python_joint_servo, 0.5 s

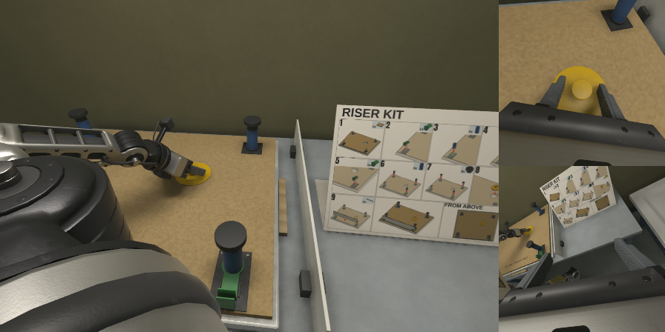R joints 92 108 -51 134 -45 66 0, 297 -258 1137, 52 62 -58, 63 -74 -22, 110. L joints 86 122 -115 114 -120 20 24, 303 566 825, 69 18 -70, 25 -97 0, 56. Torso joints 349. Base. Head 50 38. Camera 95 66 1235, 51 60 -62, 77 -64 0
right.servo_j([1.604, 1.890, -0.891, 2.339, -0.783, 1.151, 0.000])
right.gripper.move(0.110)
left.servo_j([1.509, 2.132, -2.013, 1.996, -2.097, 0.341, 0.426])
left.gripper.move(0.056)
torso.move(0.349)
base.move(0.000, 0.000, 0.000)
head.move(0.872, 0.664)

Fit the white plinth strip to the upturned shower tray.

right.servo_j([1.604, 1.891, -0.892, 2.339, -0.782, 1.151, -0.002])
left.servo_j([1.483, 2.148, -1.980, 2.014, -2.069, 0.345, 0.407])
